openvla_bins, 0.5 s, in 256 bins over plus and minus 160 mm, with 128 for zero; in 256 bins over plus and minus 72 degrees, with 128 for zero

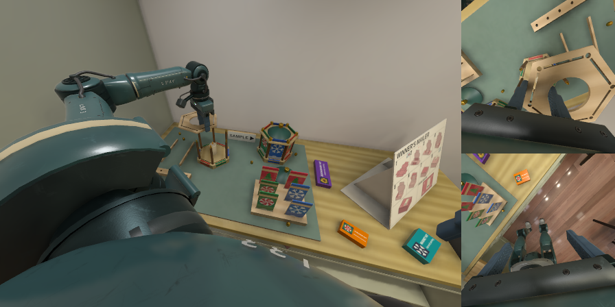R 307 124 154, 0 72 69, 67 52 -54, 110. L -111 -117 654, 0 72 69, -58 -57 59, 41. Base. Head 48 44. Camera 594, 0 -72 -69

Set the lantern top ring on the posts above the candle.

128 128 128 128 128 128 255 165 164 145 128 132 132 72 128 128 128 128 128
